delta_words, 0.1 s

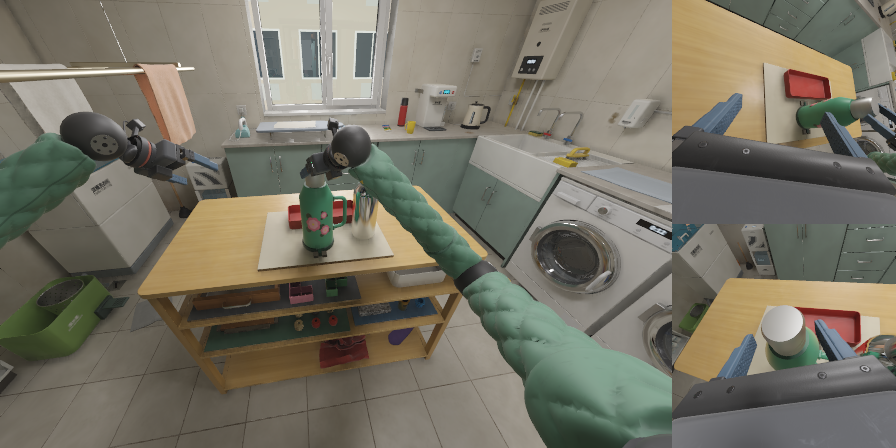R -56 264 646, -43 56 70, 85 -1 53, 82. L -385 248 588, 36 64 68, 91 -40 -10, 110. Base. Head -8 35. Camera 571, 0 58 82, 100 0 0

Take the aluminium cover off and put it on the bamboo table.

R left 13 down 16 away 20 tipaway 0 L right 0 B500500500
